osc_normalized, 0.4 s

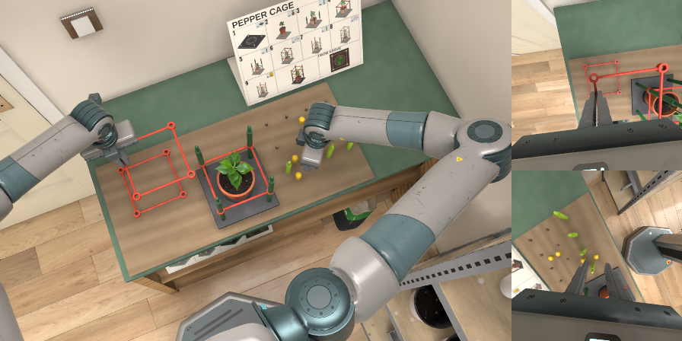R 397 -497 182, 0 1 -100, -67 74 1, 38. L 644 -65 244, 1 0 -100, -16 -99 0, 5. Base. Camera 114 -140 1428, 26 -16 -95, -54 -84 0

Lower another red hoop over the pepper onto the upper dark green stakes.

[0.146, -0.171, -0.309, 0.004, 0.002, -0.129, 0.40, -0.270, -0.382, 0.370, -0.006, -0.003, -0.007, 1.00, 0.000, 0.000, 0.000]
